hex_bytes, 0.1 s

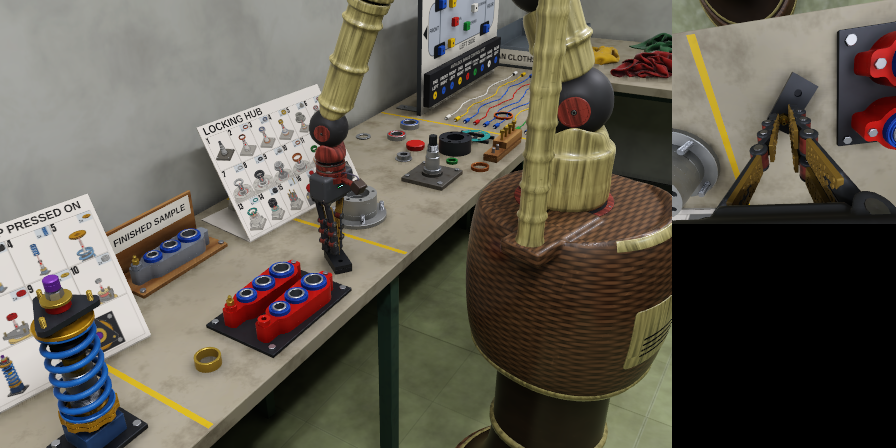R -39 754 1294, -1 100 0, -65 -1 -76, 13. Base. Camera 799, -2 48 88, 100 5 0

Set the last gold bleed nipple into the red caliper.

8037FD7DF800800800F16800800800
